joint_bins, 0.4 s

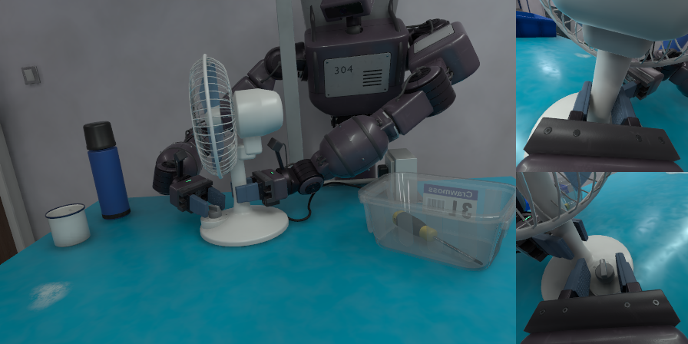R joints 26 53 1 88 -56 52 -79, 675 -388 814, 54 80 -25, 83 -56 -1, 42. L joints 101 8 -102 66 -58 -35 -32, 668 -322 840, 45 -89 -1, -89 -45 0, 33. Torso joints 137. Camera 1473 -136 1113, -95 -16 -27, -14 98 -11

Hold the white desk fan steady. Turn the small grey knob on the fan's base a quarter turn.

152 131 118 95 140 185 103 115 128 128 128 128 128 128 128 80 128
